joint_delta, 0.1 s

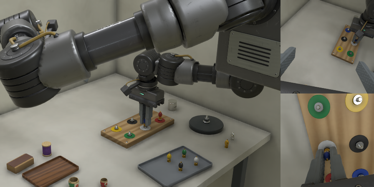R joints 22 -9 -24 73 11 -96 103, 522 -73 45, 0 0 -100, 100 3 0, 11. L joints 57 49 -60 94 -50 8 -133, 590 198 278, 28 -74 -61, -96 -26 -11, 110. Torso joints 881. Base. Camera -351 988 771, 59 -69 -42, -75 -66 3

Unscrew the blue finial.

R497500532509371495305489 L499501500502501499500500 B500500500
